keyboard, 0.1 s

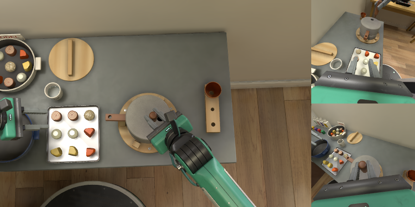R -5 1149 218, -48 64 60, 77 -1 64, 21. L -323 1187 215, 76 64 11, 14 0 -99, 34. Base. Camera 1348, 0 98 22, 100 0 0

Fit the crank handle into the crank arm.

R> a21 f4 s6 x9
